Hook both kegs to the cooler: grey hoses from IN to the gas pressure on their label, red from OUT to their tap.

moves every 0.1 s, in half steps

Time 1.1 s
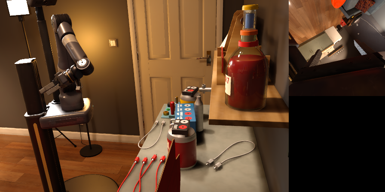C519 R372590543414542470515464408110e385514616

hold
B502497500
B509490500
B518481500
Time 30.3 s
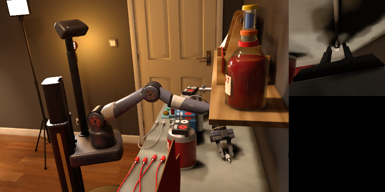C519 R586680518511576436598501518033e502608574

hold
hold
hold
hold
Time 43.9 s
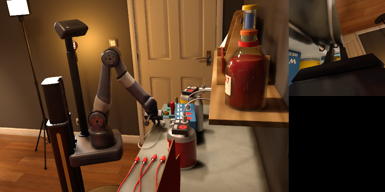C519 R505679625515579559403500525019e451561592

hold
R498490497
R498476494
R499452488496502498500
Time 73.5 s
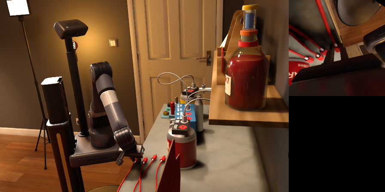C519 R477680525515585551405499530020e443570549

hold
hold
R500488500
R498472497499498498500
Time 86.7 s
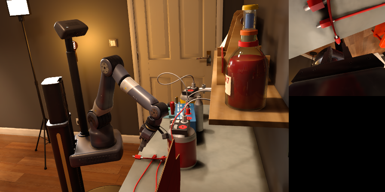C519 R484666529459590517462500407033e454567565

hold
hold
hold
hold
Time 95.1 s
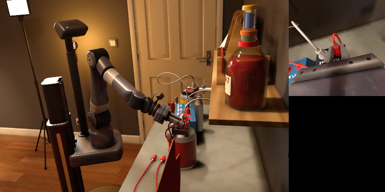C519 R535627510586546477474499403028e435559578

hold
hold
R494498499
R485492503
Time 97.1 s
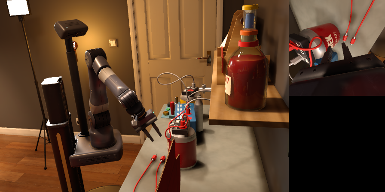C519 R503648517546588507412547494033e433558578

R474544498552532525500
R474542498553528527500
R472540495551522528500
R471538493551518528500
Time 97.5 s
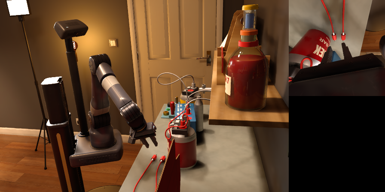C519 R497657516532588535406523526033e440564563

R476540497549516524500
R481546504543512523500
R490542510530508518500
R498530514513504508500
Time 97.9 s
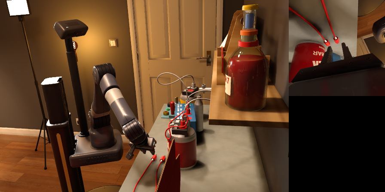C519 R494666517522580556407500537033e446573548

R502518513504500502500
hold
hold
hold
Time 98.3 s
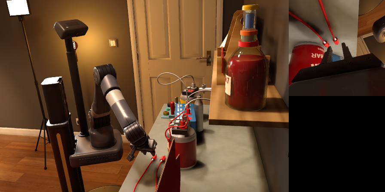C519 R494667518522580557407499537033e447573547

R500500503
hold
hold
hold
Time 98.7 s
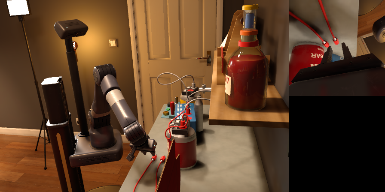C519 R494667519522580557407499537033e447573547

R503506505500502500500
R508516511500504497500
R512530521500504497500
R515538529502504499500
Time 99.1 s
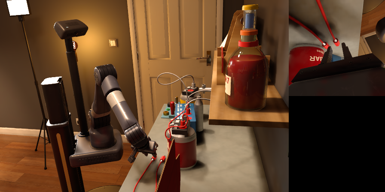C519 R496672522524579556408500539033e448574547

R515538529
R511534526
R509526520
R506516513
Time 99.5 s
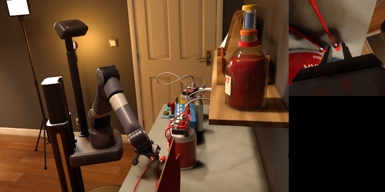C519 R498679527525579557408500540033e451575546

R503508508
hold
hold
hold
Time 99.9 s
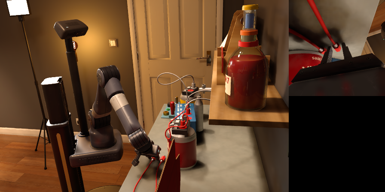C519 R499680527525579556408500540033e451575546

R498498501499500498467
hold
hold
R500500500
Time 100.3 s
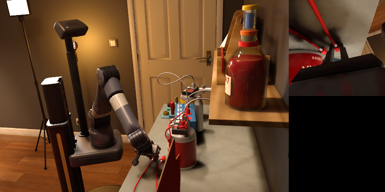C519 R499679527525579556408501540020e451575546

hold
hold
hold
hold
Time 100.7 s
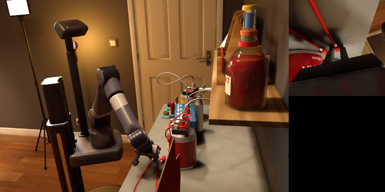C519 R499679527525579556408501540020e451575546

R499488498
R497472495
R494446492494500499500
R491426491484496499500
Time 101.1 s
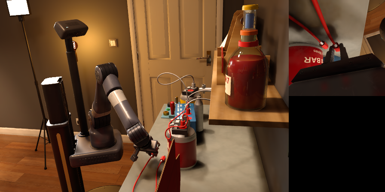C519 R498671526525580554408503539020e449572549

R490412492468492500500
R488404494453488499500
R487400495446484499500
R488402496444480500500
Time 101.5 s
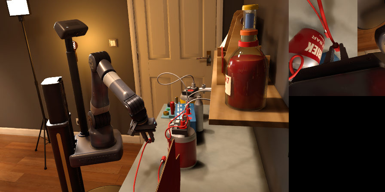C519 R495651524522594525405515527020e439561569

R497410502446474499500
R509416509447468498500
R521428517451460496500
R533440526454452493500
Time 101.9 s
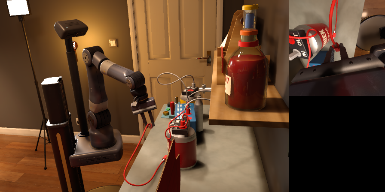C519 R498634527523597493403522493020e428557587

R547456536458444493500
R556468541463440492500
R562478550465440492500
R566484556464440491500
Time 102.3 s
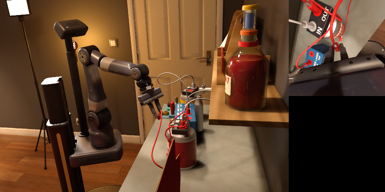C519 R510628536535591478418518446020e421556594

R567490568460444489500
R568494577459452483500
R561502584462466480500
R554508584468478479500
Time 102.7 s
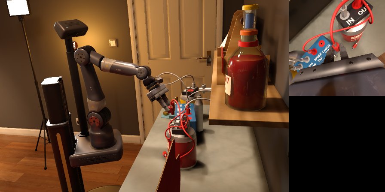C519 R524627553553578466441506420020e416557596

R548510576474486477500
R548510564480492478500
R555512540486494483500
R565512516488496486500
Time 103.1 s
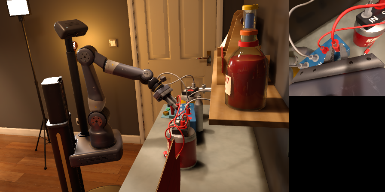C519 R535630564566564460447502415020e419557594

R563510492491498491500
R554506479
R540502474
R528500480
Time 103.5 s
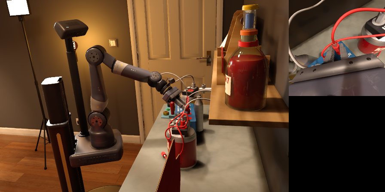C519 R546631561567561459447501415020e431557592

R513500491
hold
R499498498
hold
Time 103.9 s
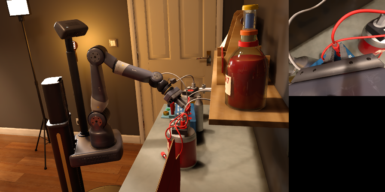C519 R547631560568561459447501415020e433557592

hold
hold
hold
hold
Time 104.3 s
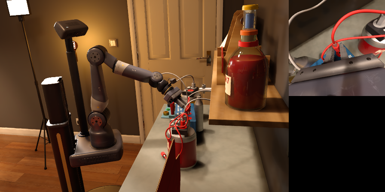C519 R547631560568561459447501415020e433557592

hold
hold
R499500498
hold
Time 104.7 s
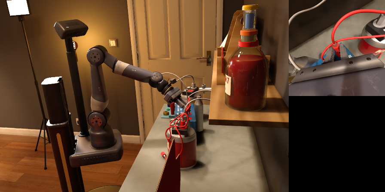C519 R547631560568561459447501415020e433557592

hold
hold
R499512498497500500500
R499526498496500501500
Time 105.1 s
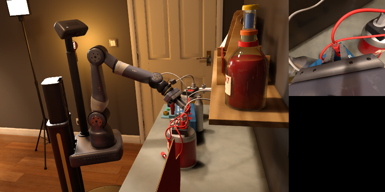C519 R547633560568560458447500415020e433557592

R499528498
R500522500
R500518500
R500518500
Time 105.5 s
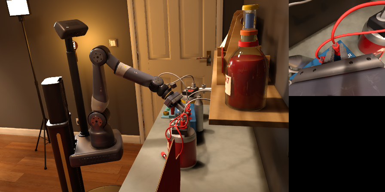C519 R547638560567560457447499415020e436558592

R497520500
R499524498
R500520497
hold
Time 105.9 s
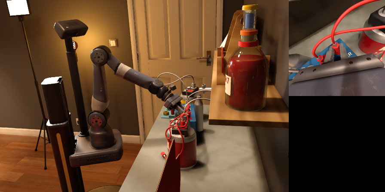C519 R547640560568560457447499415020e437558592

R500510497501500502500
hold
R500512497
R500518497
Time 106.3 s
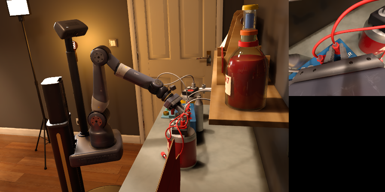C519 R547640560568559457447500415020e437558592

R500526497
R500532497
R502538496
R502536496
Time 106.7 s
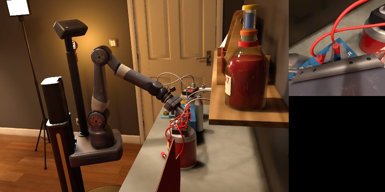C519 R547642560569558457447500415020e439558592

R502542496
hold
hold
R500528497
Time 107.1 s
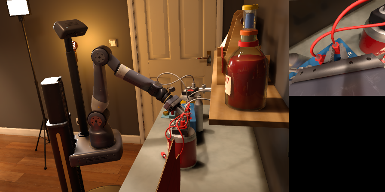C519 R547642560570557457447500415020e439558592

R500516497
R500506497
R500498497
hold
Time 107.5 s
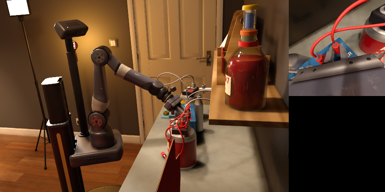C519 R547642560568560458447500415020e438558592

hold
hold
R499500498500500500500
hold
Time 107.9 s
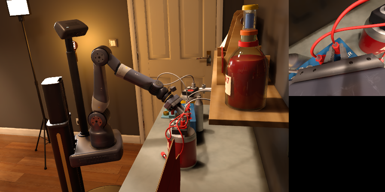C519 R547642560568560458447500415020e438558592

hold
hold
R499500498500500500519
hold
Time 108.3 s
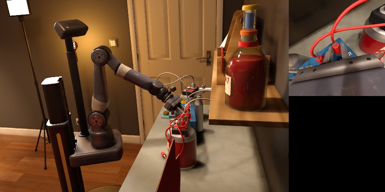C519 R547642560568560458447500415030e438558592

R500500500
hold
R497496502
R491488504
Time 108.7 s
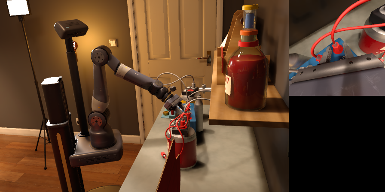C519 R546641560568560458447500415039e438558592

R480478509501502502500
R462466515504504502500
R448468512514508500500
R443488491529518497500
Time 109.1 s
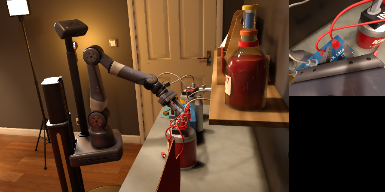C519 R538635563566563459443507418039e427557593

R443510471541528496500
R448520463547530497500
R450522464547530497500
R453524467545530498500
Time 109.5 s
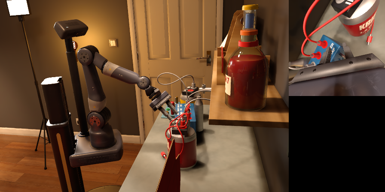C519 R526639555560574468427533439039e420557594

R455526468543530499500
R457530467544528501500
R456534465547526504500
R455542463552526505500
